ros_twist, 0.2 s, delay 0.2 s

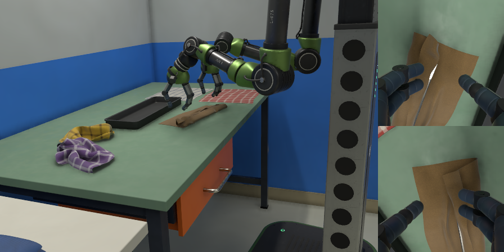R 495 -128 879, 8 -3 -100, -98 18 -8, 45, tips 0 -32 145, 12 31 147, -12 30 147. L 503 134 879, 8 1 -100, 98 18 8, 45, tips 0 32 146, 12 -30 147, -12 -30 146. Base. Camera -250 1322 1204, 49 -82 -28, -87 -50 -5

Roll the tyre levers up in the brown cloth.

right_twist: {linear: {x: -0.031, y: 0.075, z: -0.044}, angular: {x: -0.08, y: -0.33, z: 0.05}}
right_gripper: {position: 0.045}
right_thumb: {thumb_x: 0.000, thumb_y: 0.000, thumb_z: 0.000}
right_index: {index_x: 0.000, index_y: 0.000, index_z: 0.000}
right_middle: {middle_x: 0.000, middle_y: 0.000, middle_z: 0.000}
left_twist: {linear: {x: -0.024, y: -0.080, z: -0.039}, angular: {x: 0.05, y: -0.36, z: -0.23}}
left_gripper: {position: 0.045}
left_thumb: {thumb_x: 0.000, thumb_y: 0.000, thumb_z: 0.000}
left_index: {index_x: 0.000, index_y: 0.000, index_z: 0.000}
left_middle: {middle_x: 0.000, middle_y: 0.000, middle_z: 0.000}
cmd_vel: {linear: {x: 0.000, y: 0.000}, angular: {z: 0.00}}
